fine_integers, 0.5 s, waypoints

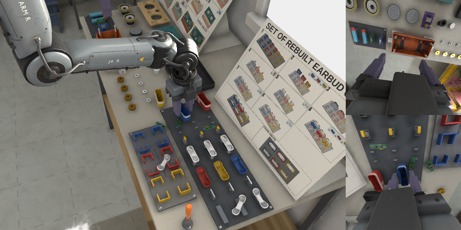R 364 -160 802, 0 0 -100, -99 -13 0, 32. L 240 270 945, 0 0 -100, 0 -100 0, 94. Base. Camera 87 -785 1552, 24 61 -75, 93 -36 0
36391,-15957,80161,-23555,20756,-33,3198,23997,27038,94539,-31415,5,-2,9400,0,0,0

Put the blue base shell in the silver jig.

36385,-15961,80179,-23555,20756,-39,1798,23999,27029,94542,-31417,3,-2,9400,1,0,0
